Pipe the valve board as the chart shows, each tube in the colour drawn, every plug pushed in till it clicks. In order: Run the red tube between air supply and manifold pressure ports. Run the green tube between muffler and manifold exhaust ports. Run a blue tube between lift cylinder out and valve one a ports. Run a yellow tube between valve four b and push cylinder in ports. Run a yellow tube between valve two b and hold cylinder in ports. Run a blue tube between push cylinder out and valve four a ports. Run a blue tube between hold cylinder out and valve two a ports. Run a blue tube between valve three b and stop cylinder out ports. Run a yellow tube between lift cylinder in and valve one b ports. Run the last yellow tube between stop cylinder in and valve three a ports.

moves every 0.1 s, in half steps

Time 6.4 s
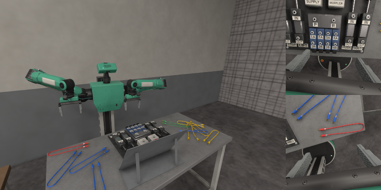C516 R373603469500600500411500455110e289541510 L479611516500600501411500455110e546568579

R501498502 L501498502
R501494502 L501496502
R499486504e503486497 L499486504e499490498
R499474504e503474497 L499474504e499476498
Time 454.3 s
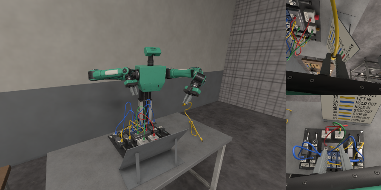C516 R485580515536583458429494429028e381548574 L577584476451581468555500416013e632540583

hold
hold
hold
hold
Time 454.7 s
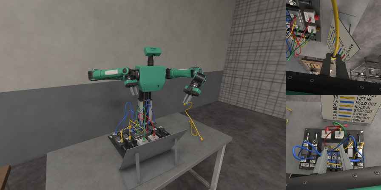C516 R485580515536583458429494429028e381548574 L577584476451581468555500416013e632540583

hold
hold
hold
R523506505501504497504
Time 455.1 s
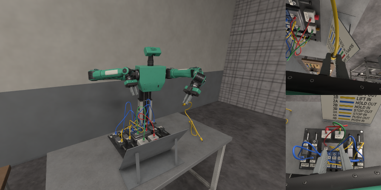C516 R485580515536583458429495430028e381548574 L577584476451581468555500416013e632540583

R547514508504508492500
R571522511508512487500e539488450
R588526512510516484500
R599530515511520482500
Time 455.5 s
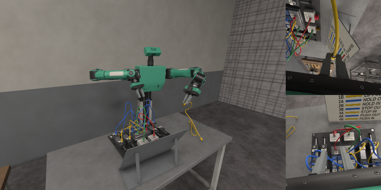C516 R501585517539582459422506437032e388546565 L577584476451581468555500416013e632540583

R603534516510520480500
R605532515510520480500
R603532516511520482500e583508430
R603532516509520482500e590508434
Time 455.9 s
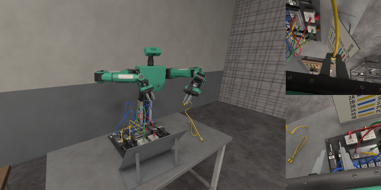C516 R523593519544580459416522451032e404547549 L577584476451581468555500416013e632540583

R605534515507518483500
R605534515505518484500
R603532514505518484500
R603532514504518486500
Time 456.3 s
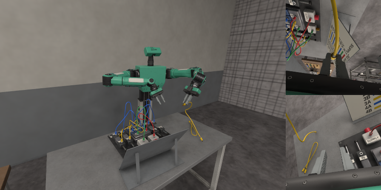C516 R546601521548577457413534464032e425552537 L578584476451581468555500416013e632540583

R602534512505518488500
R600536513503518489500
R598540511500516487500e605542480
R592548507498516488500
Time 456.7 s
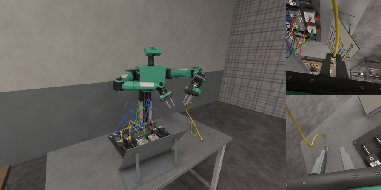C516 R568610523549573452413543476032e448561531 L578584476451581468555500416013e632540583

R587556504496518489500
R580566502493518490500
R575572498489516491500
R570576495487514493500
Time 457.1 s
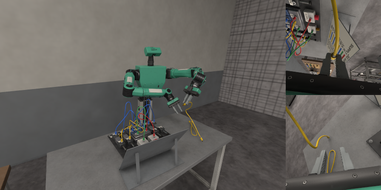C516 R585624523547567443413548485032e468574531 L578584476451581468555500416013e632540583

R568578496486512494500
R568578496482510495500e584556528
R566580498480510496500e604506524
R566580498478508496500e629450523
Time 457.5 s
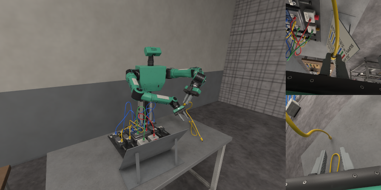C516 R601642522544558431414549486032e488583536 L578584476451581468555500416013e632540583

R566574490476506497500e639440534
R559566480481506500500e621472546
R550554472487504500500e590504547
R534538466494502500500e555518535
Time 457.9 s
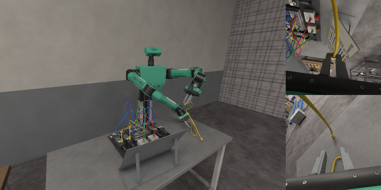C516 R614656518543548423414548482032e514576545 L578584476451581468555500416013e632540583

R517524467 L494498502500500500500
R504510478500500500500
hold
hold
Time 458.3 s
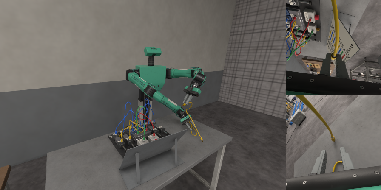C516 R615658514542548423414548482032e517578547 L578584476451581468555500416013e632540583

hold
hold
hold
R496498501
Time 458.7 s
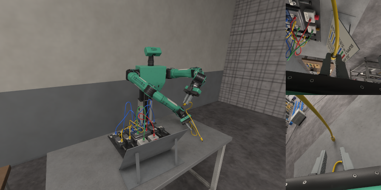C516 R615658514542548423414548482032e517578547 L578584476451581468555500416013e632540583

R494498502
hold
hold
hold
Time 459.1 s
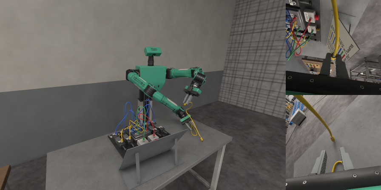C516 R615658514542548423414548482032e516578547 L578584476451581468555500416013e632540583

hold
hold
hold
hold
hold
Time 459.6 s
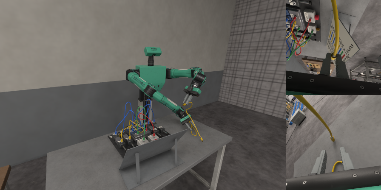C516 R615658514542548423414548482032e517578547 L578584476451581468555500416013e632540583

R507504487501500502500
R514514472501500504500
R522522457502500506500
R528524449502498506500
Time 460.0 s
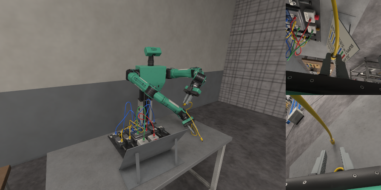C516 R619662507541550423412545483032e519581550 L578584476451581468555500416013e632540583

R526524454501498504500
R522520462501500504500
R517520467
R516518470
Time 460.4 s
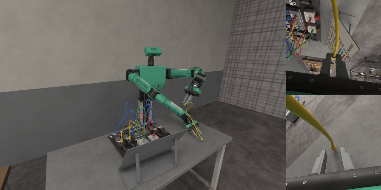C516 R624668498540552424411543483032e526587557 L578584476451581468555500416013e632540583

R511516474
R508510479
R503504491
hold
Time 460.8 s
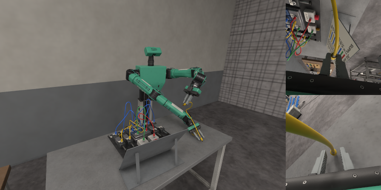C516 R627670494540552424411543483032e530593564 L578584476451581468555500416013e632540583

hold
R494496502
hold
hold
R495496504
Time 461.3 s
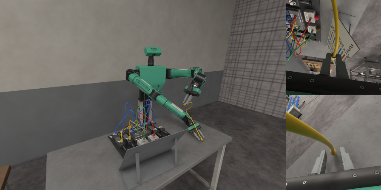C516 R627670494540551424411543483032e530593564 L578584476451581468555500416013e632540583

hold
hold
R495496504
hold
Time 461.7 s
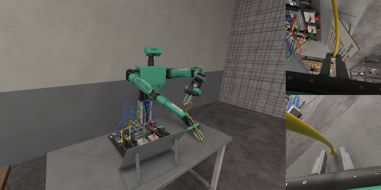C516 R626670494540551424411543483032e529593563 L578584476451581468555500416013e632540583

hold
R496496501500500500468
hold
hold
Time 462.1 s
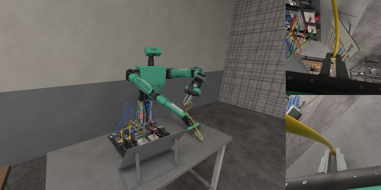C516 R626670494540552424411543483013e529593563 L578584476451581468555500416013e632540583

hold
hold
hold
R492478507505498503500
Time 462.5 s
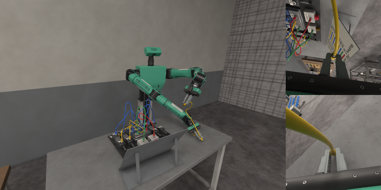C516 R626670494540552424411543483012e529593563 L578584476451581468555500416012e632540583

R485456513509496510500
R478432515516496516500 L487496506497506497500
R474420523521494519500 L476496512491512492500
R467410527526494517500 L470494518488520489500
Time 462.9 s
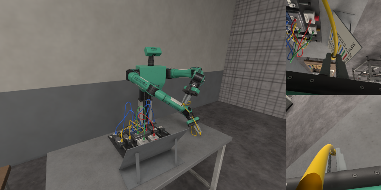C516 R622655498536565433408535484012e523577551 L575584477452581468549495413012e632539583

R456410533530492516500 L469494520485526486500
R442416537533492511500 L470498518483528486500
R432424542535494506500 L475500514481530487500
R424434545537494499500 L477500513481530487500
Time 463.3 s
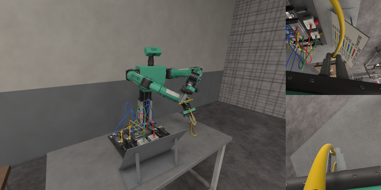C516 R610638507535581452406533487012e508559539 L570583480453582467528479406012e633539584

R420442546538494494500 L479500513481530487500
R419444548537496492500 L479500515481530487500e497500499
R417444549538496494500 L481500514481530487500
R417444549536494493500 L481498514481530485500
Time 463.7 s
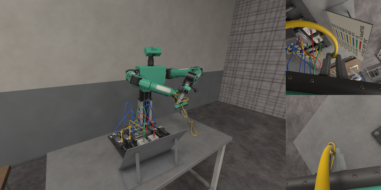C516 R593627517540588477409540494012e485551531 L566584483454582466504464407012e634539585

R416442547533494492500 L482500516481530485500
R416442545529494491500e397482492 L482502516481530487500
R415444543522494491500e397482499 L482502516481530487500
R414444541513494489500e392492504 L483504518481530487500
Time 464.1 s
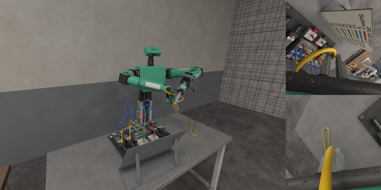C516 R575615526547588494412547498012e462547529 L562585485455582464479452415012e635539585

R414444540509494489500e392494511 L481504521481532487500
R413444538505494488500 L481504521481532487500
R413446536500492487500 L481504521481530487500
R412444534498494486500 L481504521483530486500
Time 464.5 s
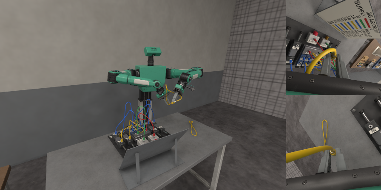C516 R557604533556583498417556494012e437545533 L558586489455581464456444430012e636540586

R412446534496494487500 L482506522483530484500
R410448532494490487500 L482506522481530485500
R408450529493486490500e396498556 L482506524481532487500
R408460522486482494500e401500560 L481508527483532486500
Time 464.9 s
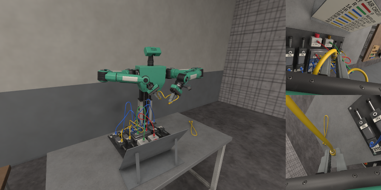C516 R537593539563578498423562484012e413544544 L554588494455581463435442451012e637541586

R410470514480476498500e407506565 L480510529483530486500e502502499
R414478506477474501500e419512561 L479512532483530486500
R421486502476474503500e432512557 L479512532483532486500
R427492500475474506500e445510553 L475514535485532486500
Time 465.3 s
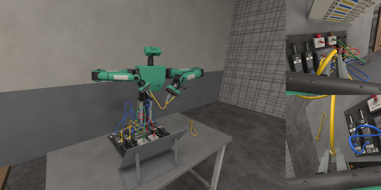C516 R519589540563578497428556460012e395546557 L549591500455581463420445475013e638541587

R430494499473474508500e451510551 L476516537485532486500
R434496498474474510500e458508547 L472514538483532486500
R436498497474476510500e464510545 L470512539483530486500
R440508496474476510500e464512545 L466510540483530486500
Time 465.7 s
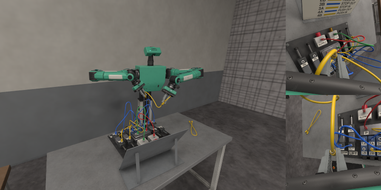C516 R504589539558581492434541437012e385548569 L542594507455582463412452501013e638541587

R442522497474476510500e469514543 L463512543483532484500
R453546498471478509500e473516540 L465520542483532484500
R465568496471480507500 L468524537483530486500
R483588499472484505500 L474538531483530486500
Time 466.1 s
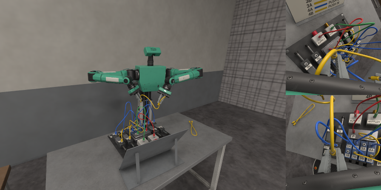C516 R495601538555582485444523420012e378552578 L534599515456582463411464527012e636541586

R494600500476488503500 L481552525481530485500
R498604501478490503500 L486566517479530486500e488526489
R501604502479490500500 L493576511479528488500e488532489
R501602504479490500500 L496584508477528488500e489536491
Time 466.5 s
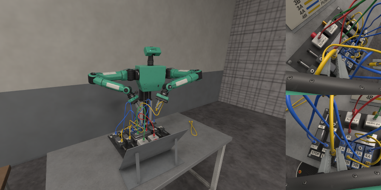C516 R494624538556580476451508413012e378556578 L532615518456581460416480551012e634546584

R501602504482490502500e514530479 L497590505477528486500
R501596502487494500500e519524473 L499592503477528486500
R503584503492496500500 L501592502479526488500
R501566504 L501594504485518492500
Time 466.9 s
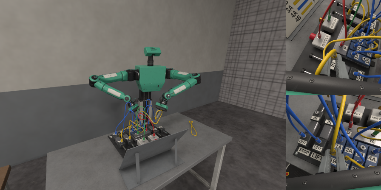C516 R495645538556578472455500411012e381562573 L531636518456578457427497568012e632556582

R501544504 L503586503490510495500
R501522504 L502570506
L501546504
L499522504
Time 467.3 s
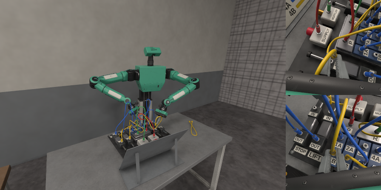C516 R494649538556578472455500411012e383565572 L531649518456578456429500571012e631568582

L501506502
R501498502
hold
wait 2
R503498503
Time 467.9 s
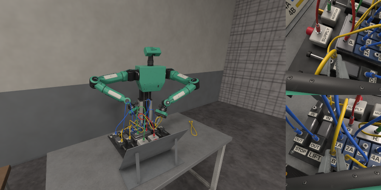C516 R494649537556578472455500411012e383565572 L531650518456578455429500570013e630568582

R507498502
hold
hold
hold
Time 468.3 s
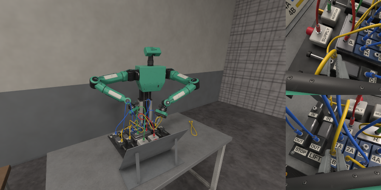C516 R495649537556578472455500411012e383565571 L531650518456578456429500570013e630568582

hold
hold
hold
hold
L501498504
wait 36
R505514503 L506512506
R509526501 L511524507
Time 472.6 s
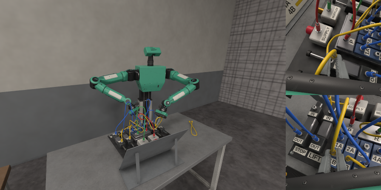C516 R496651537556578472455500411012e384565571 L532652519456578456429500570012e630569582

R506526500 L510526505498500501500
R503520501 L508520504e496508499
R501516504 L504516505e493506498
R501514504 L501512504e493508498
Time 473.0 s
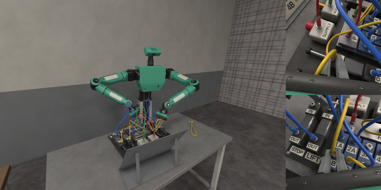C516 R496655537556578471455500411012e385568569 L533656519456577455429500570012e631572583

R501512504 L501508504e496510499
hold
hold
hold
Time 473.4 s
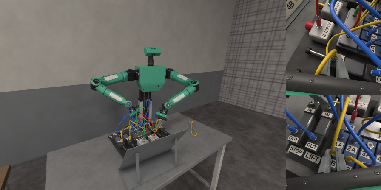C516 R496656537556578471455500411012e386569569 L533656519455577455429500570013e631573583

hold
R503504503 L501508504
R503510503 L501512504
R503514503 L501516504
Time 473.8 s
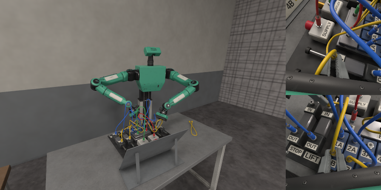C516 R496657537556577471455499411012e386569569 L533657519455577454429501570012e631574584

R503516503 L501516504
R503518503 L501518502
R503518503 L501520502
R501514504
